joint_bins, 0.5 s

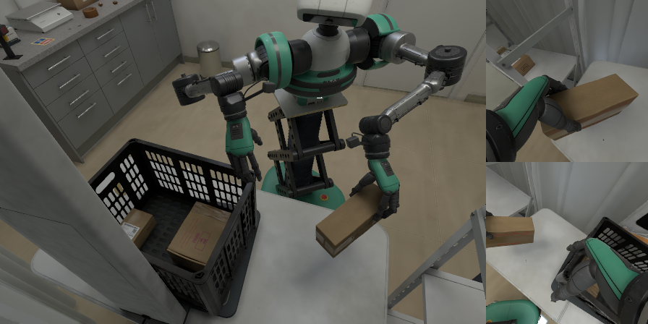R joints -8 80 41 118 86 -89 52, 417 -374 375, -5 38 -93, 91 -37 -20, 96, tips 15 -12 123, 21 102 125, 4 106 125, -13 107 121, -28 104 102. L joints 106 9 -101 83 -119 67 -74, 580 -110 268, 9 -32 -94, -96 -28 0, 72, tips 15 -2 126, 20 -90 128, 3 -87 126, -12 -88 122, -28 -102 103. Torso joints 266. Camera 918 -519 934, -66 14 -73, 26 96 -6

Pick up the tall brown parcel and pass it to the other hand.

133 148 104 123 155 198 111 255 128 128 128 128 128 128 128 128 128 128 128 128 128 128 128 146 126 154 142 161 124 73 151 128 128 128 128 128 128 128 128 128 128 126 128 128 130 129 128
